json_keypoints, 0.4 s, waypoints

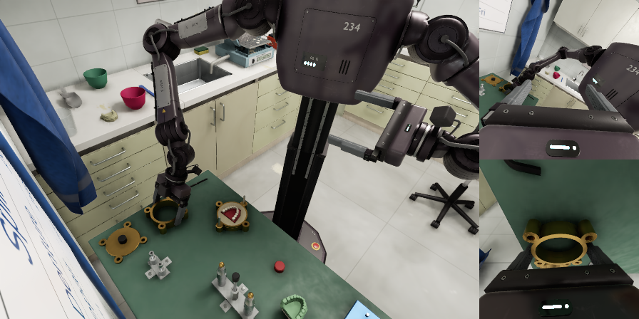R 431 -361 901, 41 -13 -91, 29 96 0, 99. L 343 77 1339, -29 -95 -7, -87 23 44, 110. Camera 860 34 1631, -70 -25 -67, -37 93 4
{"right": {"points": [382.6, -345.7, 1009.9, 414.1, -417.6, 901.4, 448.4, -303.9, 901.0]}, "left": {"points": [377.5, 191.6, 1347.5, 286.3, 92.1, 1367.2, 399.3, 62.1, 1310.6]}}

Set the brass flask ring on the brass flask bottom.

{"right": {"points": [369.0, -316.7, 1066.8, 410.9, -376.8, 957.3, 424.7, -268.8, 957.5]}, "left": {"points": [377.4, 191.1, 1347.5, 286.1, 91.6, 1367.2, 399.3, 61.5, 1310.7]}}
